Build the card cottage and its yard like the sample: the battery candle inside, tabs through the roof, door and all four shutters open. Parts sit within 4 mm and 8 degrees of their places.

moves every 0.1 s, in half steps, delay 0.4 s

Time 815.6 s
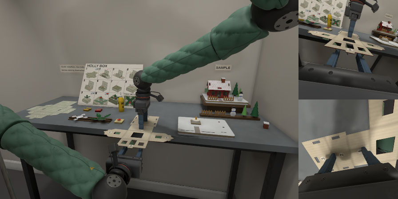C516 R492585429500600500481500402080e569474348 L484591388519504598598500481069e362541369

hold
L497498493
L492498468
L485498442498500500460
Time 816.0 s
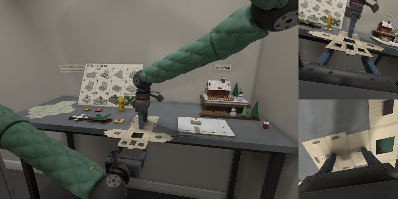C516 R492585429500600500481500402080e569474347 L484591388519504598598500481087e362541369

L476498446485500503460e481510484
L469498469474500505460e463504501
L453498492471500504460e445502511
L438498506475500503460e430498514
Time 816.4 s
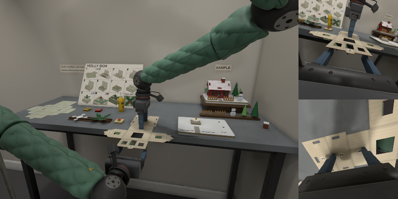C516 R492585429500600500481500402080e569474347 L483591384519504598598500481087e361543366

L419498526485500503460e417490526
L412498543496500501460e418484534
L420498561e425480540
L443496570e445478540
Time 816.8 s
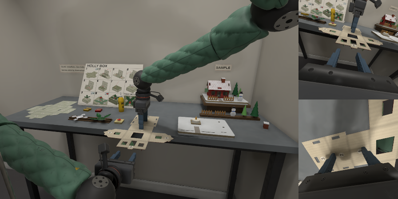C516 R492585429500600500481500402080e569474348 L475591379519522596598500481047e349544367

L473498572e474478536
L498496569e496480532
L507480558e502482529
L506462540e501484527
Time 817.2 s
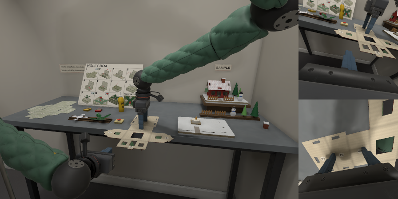C516 R492585429500600500481500402080e569474347 L460591387519526595598500480000e335541373

L511442518e503486523
L522428500e516490520
L543436488e538496512
L562446486e560500506
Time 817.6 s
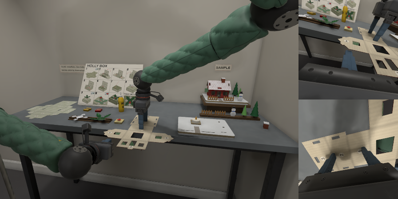C516 R492585429500600500481500402080e569474347 L458588402519526595598500481000e331536381

L572470486e572506496
L575490484e576508487
L568512485e571510482
L556526487e561508480
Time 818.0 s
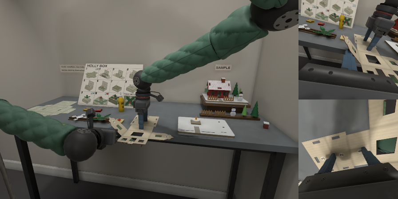C516 R492585429500600500481500402080e569474347 L465576403519526595598500480000e338535383

L539534490e547508481
L523532497e533504486
L513518515
L509504535
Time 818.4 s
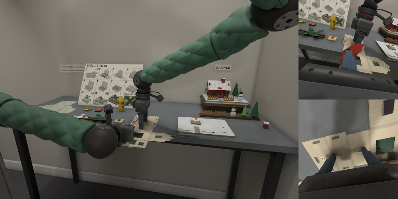C516 R492585429500600500481500402080e569474347 L480575400518526595598500481000e352537380

L506492542
L504488540e506486522
L503490525
L501496506
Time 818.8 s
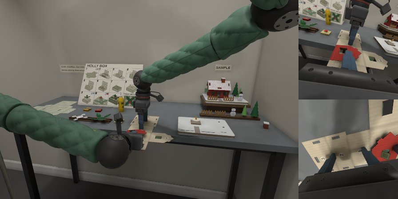C516 R492585429500600500481500402080e569474347 L485581402518525595598500481000e356537379

L494504480
L490506461
L489506455e501510484
L490500459e504506489
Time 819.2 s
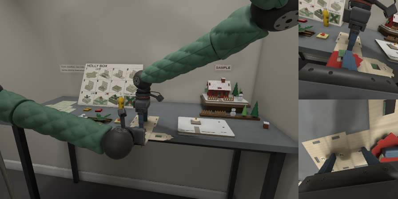C516 R492585429500600500481500402080e569474347 L486579408519526595598500481000e356535381

L495498474
hold
hold
L498496500
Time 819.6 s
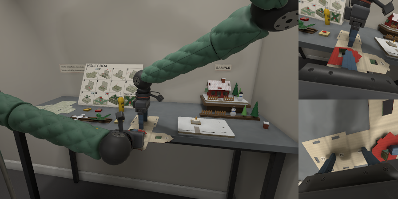C516 R492585429500600500481500402080e569474347 L485581402519526595598500481000e356537379

hold
L496494499
L486484499
L474472497
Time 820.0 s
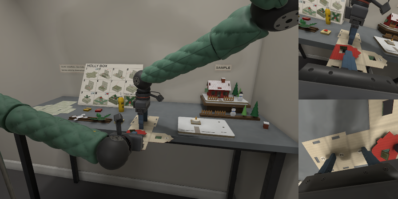C516 R492585429500600500481500402080e569474347 L485581399519526595598500481000e356538378

L464464487
L462464474e474498507
L470472465e483500503
L478482467
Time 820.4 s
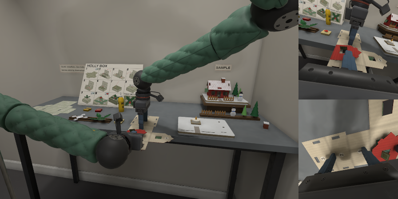C516 R492585429500600500481500402080e569474347 L483579399519526595598500481000e353537379

L490492478
hold
hold
hold
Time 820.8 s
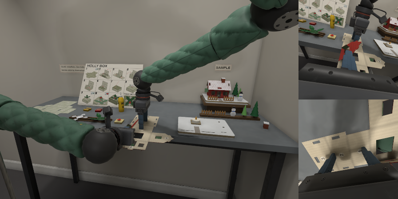C516 R492585429500600500481500402080e569474347 L477573394519526595598500480000e348537379

L496496499
hold
hold
L522504494
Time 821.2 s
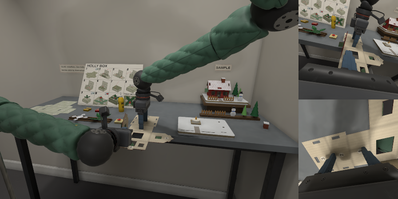C516 R492585429500600500481500402080e569474347 L476573392519526595598500481000e348538378

L549512490e554504486
L577518483e582504478
L594522480e598504469
L601524476e604502462
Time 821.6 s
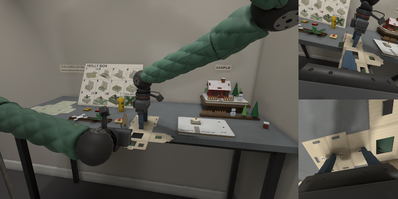C516 R492585429500600500481500402080e569474347 L476572392519526595598500481000e349538378

L599526477e604498460
L590534479e597496456
L576544487e584494458
L545548511e556492475
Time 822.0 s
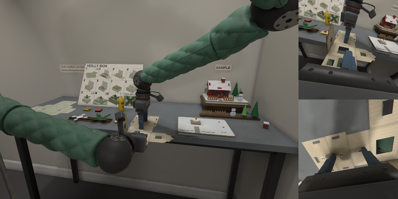C516 R492585429500600500481500402080e569474347 L493577388518525595598500481000e368539371

L520542533e538484504
L506510542e519480526
L505470538e508482532
L491442523e489488533
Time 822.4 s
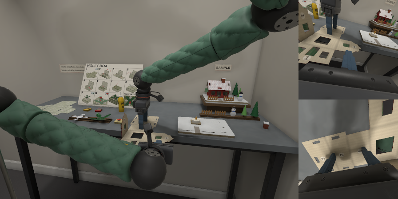C516 R492585429500600500481500402080e569474348 L512586385518525595598500481000e384538363

L476430509e474492536
L454434507e456496538
L436448512e441498537
L423468515e434500534
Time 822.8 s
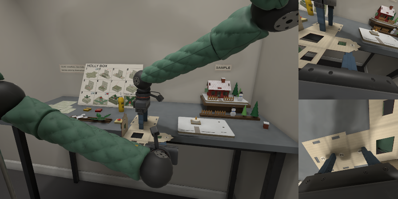C516 R492585429500600500481500402080e569474348 L514586393519526595598500481000e385535369

L423490515e436502526
L430514512e444504515
L441526508e456504507
L456534505
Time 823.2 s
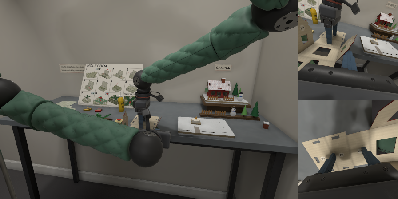C516 R492585429500600500481500402080e569474348 L505575395519526595598500480000e376535376

L474532507
L490520520
L501504537
L505492544e510486522
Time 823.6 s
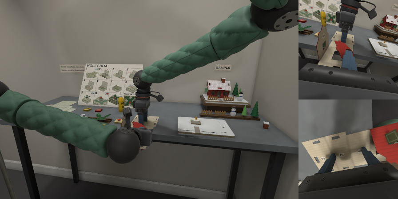C516 R492585429500600500481500402080e569474347 L490577398519526595598500481000e361536380

L506488540e510484522
L503490523
L499494506
L494502480
